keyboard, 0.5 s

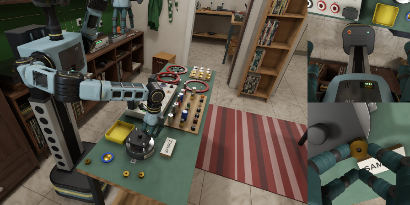R 13 577 601, 0 100 0, 69 0 72, 18, tips 19 -17 130, 19 17 131, -19 5 127, -19 -6 127. L -129 170 852, 0 100 0, -19 0 -98, 112, tips 19 66 131, 19 -66 131, -19 -66 131, -19 66 131. Base. Camera 680, 2 56 83, 100 -3 0

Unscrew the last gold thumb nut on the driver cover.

R> d5 f1 w13 q44 x14 thumb 0 -5 3 index 0 6 4 middle 0 7 4 ring 0 -6 3
